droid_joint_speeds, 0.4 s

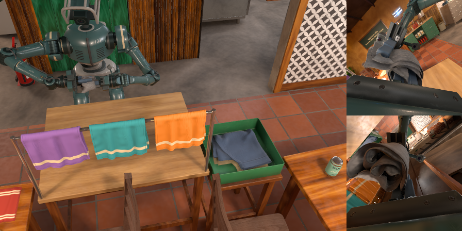R joints 115 46 -121 106 34 38 91, 450 -7 1136, 1 100 -1, -89 1 45, 4. L joints 45 30 -37 108 -65 49 -97, 438 -24 1090, 0 -100 1, -64 -1 -77, 4. Torso joints 351. Base. Camera 1953 112 2242, -70 17 -69, 22 98 1

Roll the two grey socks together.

[0.04, -0.09, -0.13, -0.10, 0.14, 0.12, 0.35, 1.00, 0.02, 0.03, -0.03, 0.00, 0.03, -0.03, 0.23, 0.97, 0.002, 0.000, 0.000, 0.000]
